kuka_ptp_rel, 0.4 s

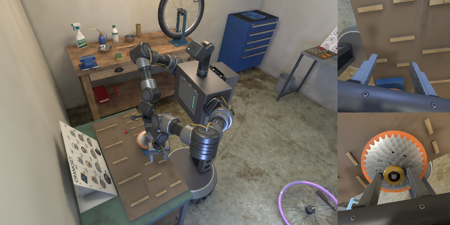R joints 127 -13 -122 104 -42 26 -141, 415 56 992, 0 0 -100, -18 -98 0, 49. L joints 120 39 -115 127 -71 15 70, 433 259 1006, 0 0 -100, 96 -26 0, 63. Torso joints 721. Base. Camera 673 812 1905, -34 -65 -68, -91 42 4

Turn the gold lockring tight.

R: PTP_REL {A1 0.05, A2 -0.06, A3 -0.02, A4 0.03, A5 0.08, A6 0.00, A7 -0.79}
R: GRIP(9.0)
L: PTP_REL {A1 0.02, A2 0.03, A3 0.00, A4 0.06, A5 0.00, A6 -0.01, A7 0.03}
